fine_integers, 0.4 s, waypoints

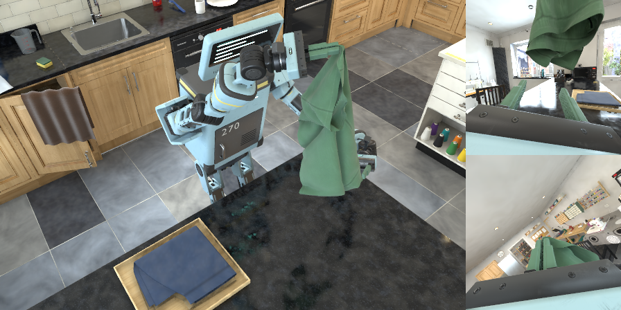R 589 -57 1748, 63 75 20, 73 -48 -49, 3. L 622 116 1204, 38 -90 23, -86 -43 -28, 66. Base. Camera 1164 -764 2229, -60 40 -69, 59 81 -4
58853,-5653,174844,-15056,-2607,-14438,285,62218,11572,120449,12074,-10828,18479,6583,0,0,0

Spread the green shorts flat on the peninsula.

58742,-5620,174926,-15043,-2628,-14417,238,62555,10456,119549,11522,-10917,21309,6583,-9,1,0
